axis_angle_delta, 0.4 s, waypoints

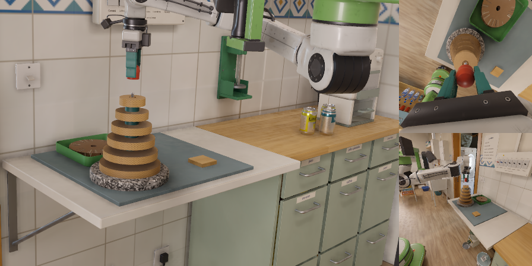R 835 343 336, 0 0 -100, 90 -45 0, 40. Base. Camera -682 730 586, 90 -36 -26, -35 -93 7

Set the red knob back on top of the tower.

position: 0.0 -0.1 -0.9; rotation: 0.18 -0.89 0.42 0.2; gripper: 3.1
base: 0.0 0.0 0.0
